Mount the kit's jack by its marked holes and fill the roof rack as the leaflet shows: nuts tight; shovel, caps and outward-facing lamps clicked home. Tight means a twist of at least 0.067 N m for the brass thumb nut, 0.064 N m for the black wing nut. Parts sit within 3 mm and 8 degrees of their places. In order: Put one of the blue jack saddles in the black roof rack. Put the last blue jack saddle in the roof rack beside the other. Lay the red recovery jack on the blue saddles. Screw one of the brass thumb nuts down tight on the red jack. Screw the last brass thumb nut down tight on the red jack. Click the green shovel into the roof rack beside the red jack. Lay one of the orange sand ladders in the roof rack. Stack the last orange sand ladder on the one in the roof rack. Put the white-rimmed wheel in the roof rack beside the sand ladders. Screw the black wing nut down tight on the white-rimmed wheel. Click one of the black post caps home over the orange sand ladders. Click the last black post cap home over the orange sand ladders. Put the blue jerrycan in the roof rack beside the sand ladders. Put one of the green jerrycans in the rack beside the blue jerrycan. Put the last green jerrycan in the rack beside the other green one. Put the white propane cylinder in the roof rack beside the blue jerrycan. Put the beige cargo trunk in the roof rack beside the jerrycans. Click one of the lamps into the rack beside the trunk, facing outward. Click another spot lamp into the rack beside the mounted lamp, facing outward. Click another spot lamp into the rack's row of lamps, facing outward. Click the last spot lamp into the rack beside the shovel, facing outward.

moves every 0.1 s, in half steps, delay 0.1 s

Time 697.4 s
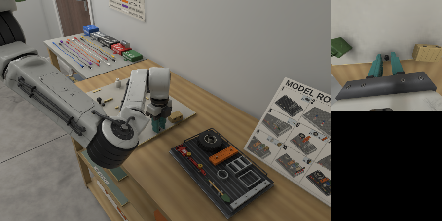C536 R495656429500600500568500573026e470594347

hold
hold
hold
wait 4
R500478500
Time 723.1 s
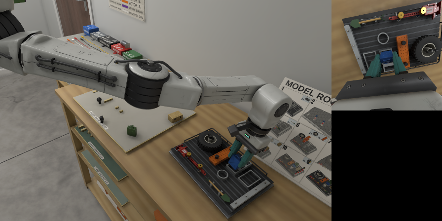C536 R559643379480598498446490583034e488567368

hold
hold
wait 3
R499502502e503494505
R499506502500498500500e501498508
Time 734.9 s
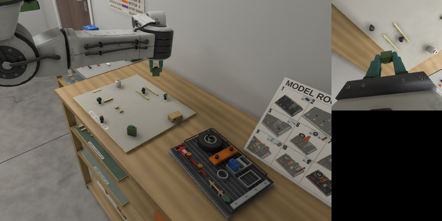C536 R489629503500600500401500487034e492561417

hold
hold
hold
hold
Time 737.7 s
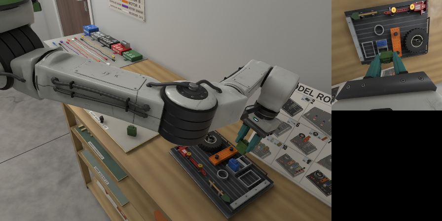C536 R565633384480598498444490582034e508562335

R501546498
R500524500
hold
hold
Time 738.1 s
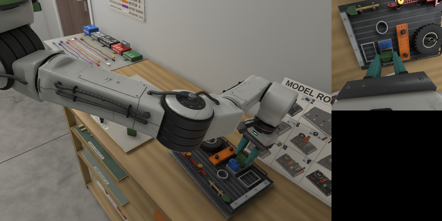C536 R566643382480598498446491583034e508568337

hold
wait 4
R499500502
R497504503
R497506503
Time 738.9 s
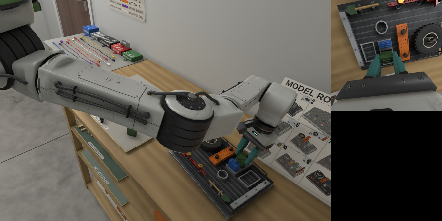C536 R566643383480598498445491583034e508568336

R499506502
R500504500
R501504498
R501502498500500497500
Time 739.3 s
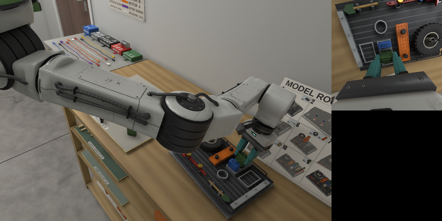C536 R566645383480598498446491583034e508568337

R500502497502500489500e494492473
R498502499502500480500
R496502499501500477500
R496502499502500480500
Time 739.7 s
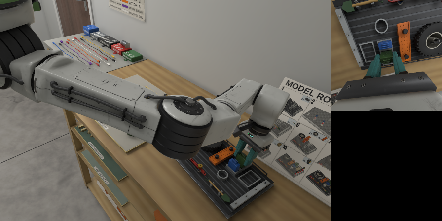C536 R565645383489599498445495583034e507567332

R497504500503500484500
R497504500502500489500
R499506502
R499506502
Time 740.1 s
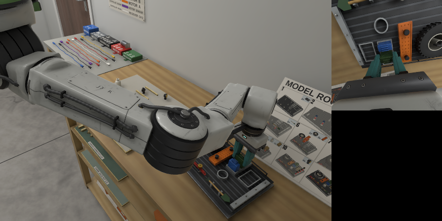C536 R565646383500600500444500583034e504569325

R500508500
R500508500
R500508500
hold
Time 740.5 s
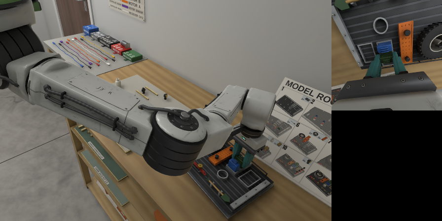C536 R565648383500600500444500583034e504570325

hold
R500500500500500500510
hold
hold
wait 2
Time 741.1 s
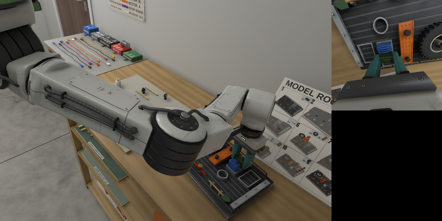C536 R565648383500600500444500583042e504570325

hold
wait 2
R497476500
R493454502500498500506
R468438512500488500500
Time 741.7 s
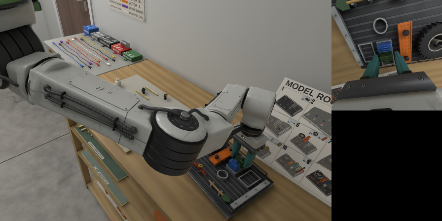C536 R565645383500600500444500583044e503569325

R439442527500476500500e492466469
R405464542500464500500e490476469
R381490550499456502500e487492473
R369504555500450503500e490504484
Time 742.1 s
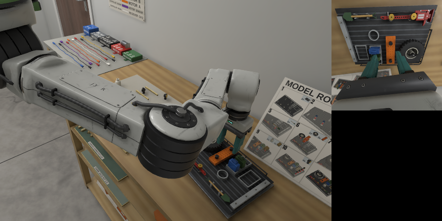C536 R549636389501600500429500570050e502563319

R367504554500450503500e495506493
R367504554499452502500e500506503
R369506555500456500500e507508517
R368506557502466501500
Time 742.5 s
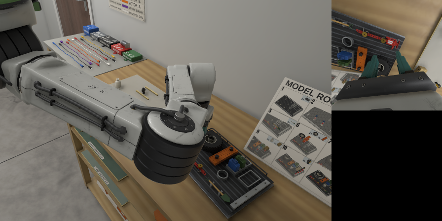C536 R522636400500600499409501542050e501564317

R368506557500478503500
R369504555499488502500
R370504554
R369504555e519538575
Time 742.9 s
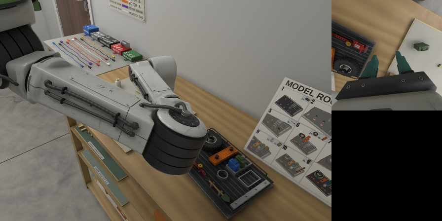C536 R494637411500600499404500528050e504569325

R376504553502500501500e517538584
R403506540
R438508525
R470504513
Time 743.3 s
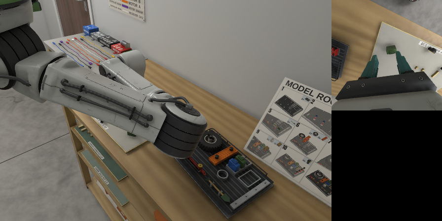C536 R471639420500600500404500528050e506577341

hold
hold
hold
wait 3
R500512500
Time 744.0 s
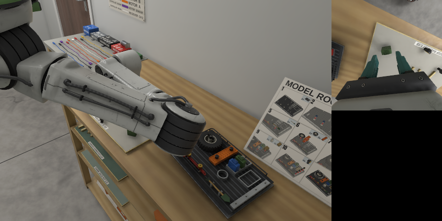C536 R469639421500600500404500528050e506579344

R500526500
R500534500
R500534500
R498532499
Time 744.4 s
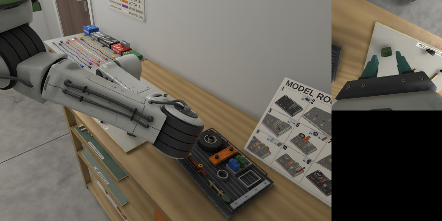C536 R469644421500600500404500528050e505581344

R500530500
R500522500
R500516500500500500480
R500508500
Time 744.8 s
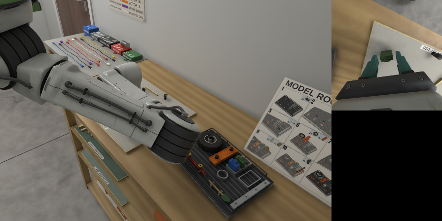C536 R469650421499600500404500528050e504584343

R500504500
hold
hold
hold
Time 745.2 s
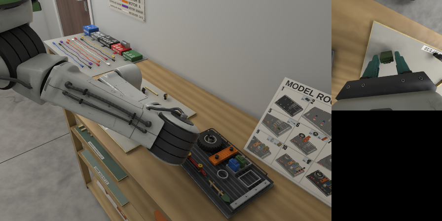C536 R469651421500600500404500528040e504585343

hold
hold
R500500500500500500494
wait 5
R500476500
R500450500
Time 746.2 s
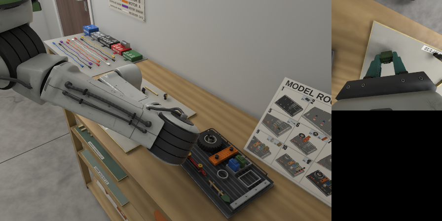C536 R469651421499600500404500528034e504585343

R505426497500502500500e517456502
R517418493499506502500
R558432479498520506500
R598458464498536511500
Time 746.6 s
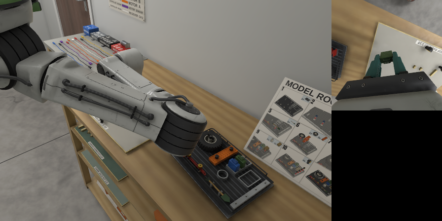C536 R472636420499600500405499531034e507577343

R625478455497546513500
R630490452495548514500
R633494452494548513500
R633494452492546512500e492478469
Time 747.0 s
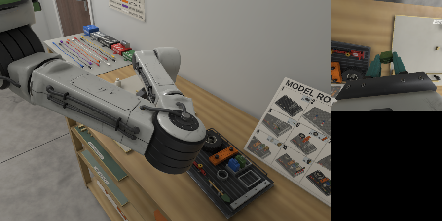C536 R497631411488599499421491560034e504571327

R633494452492542509500e501474487
R633494452492538509500e506476500
R634496453495526506500e509482511
R636494454497514503500e513482522
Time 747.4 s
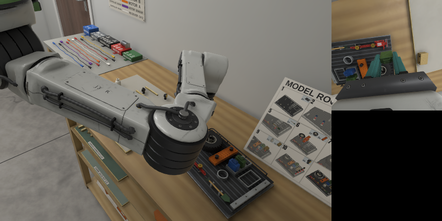C536 R526630402480598498442490581034e503567324

R636496452e518486534
R634496453e521484545
R626500456e522486554
R618504460e521486564
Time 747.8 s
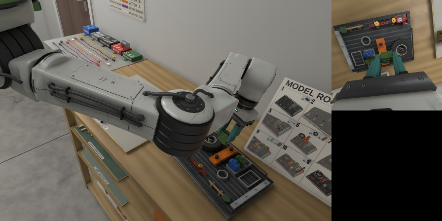C536 R554630392478598498446489583034e507564330

R592526469
R557552481
R526564491
R510556498
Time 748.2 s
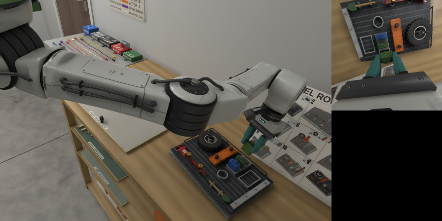C536 R571637387478598499446489583034e510564344

R502536501
hold
hold
hold
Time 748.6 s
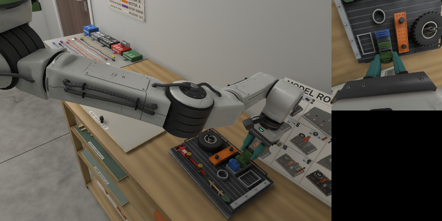C536 R572643387479598498445490583034e510569347

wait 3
R498502499
R498506499
R500508500
R500506500
R500504500
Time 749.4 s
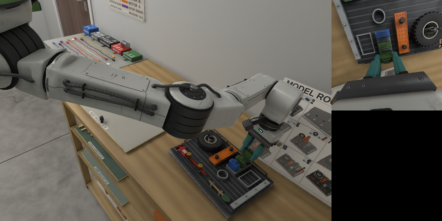C536 R572644387479598498445490583034e510569347

R503502500
R504502498501500496500
R501500498501500487500
R498502499502500480500
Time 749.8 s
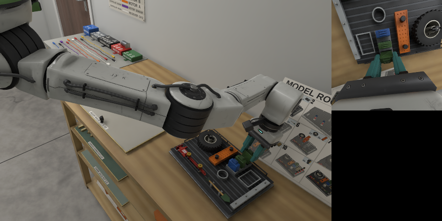C536 R572645387480598498445490583034e510570347

R496502499503500476500
R496502499503500479500e485498444
R497502500502500483500
R497504500501500490500
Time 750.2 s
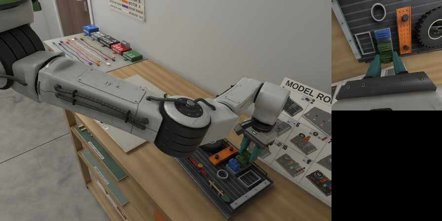C536 R571645386495600500444498583034e507571335

R498506499
R500508500
R500508500
R500508500
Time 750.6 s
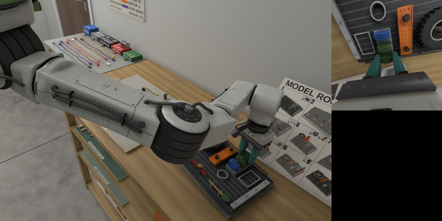C536 R571647386499600500444500583034e506571333

R500506500
hold
hold
R500500500500500500510
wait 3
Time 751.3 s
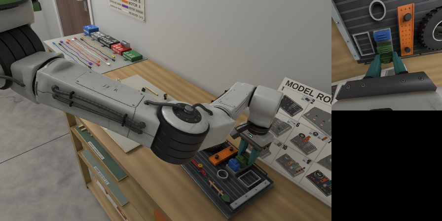C536 R571648386499600500444500583034e506572333

hold
hold
R497500500
hold
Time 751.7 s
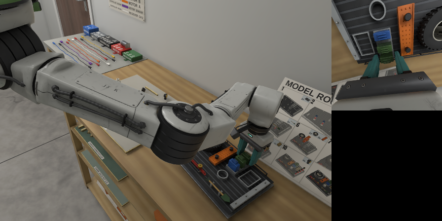C536 R571648386499600500444500583044e506572333

hold
hold
R500476500
R496452505500500500497
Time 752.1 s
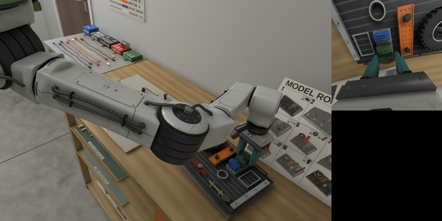C536 R571648387499600500444500583044e506572333

R476438524
R451442550
R424462574500500500500e501486496
R407488591e503498508
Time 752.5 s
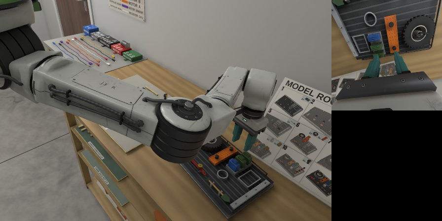C536 R564636394500600500445500583041e506568330

R397502599e507510525
R397504602e508514534
R397502602e508516542
R396502600e511518555
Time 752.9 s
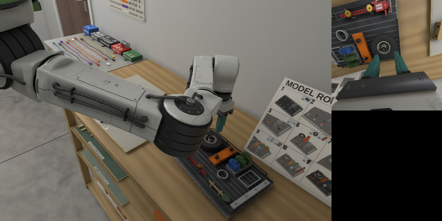C536 R542636414500600500445500583041e507569334

R396502600500502500500e511518563
R399502600500502500500e510516573
R399504600e508516582
R399502600e504516586
